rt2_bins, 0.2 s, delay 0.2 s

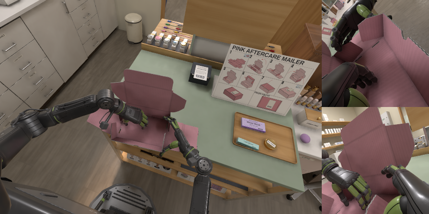R 426 -110 915, -6 92 -38, 91 20 36, 96, tips 15 -36 106, 21 128 109, 4 129 109, -13 130 105, -30 122 87. L 452 32 868, 7 3 -100, -18 98 2, 72, tips 15 -3 124, 20 -88 126, 4 -91 125, -12 -91 121, -28 -93 108. Base. Camera 146 -167 1580, 54 13 -83, 32 -95 5

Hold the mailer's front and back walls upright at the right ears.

0 131 127 131 127 130 128 0 128 122 122 128 126 130 128 126 129 128 121 132 127 126 130 128 128 128 128 128 128 52 128 128 128 128 127 129 128 128 128 128 128 128 128 128 128 128 128 128
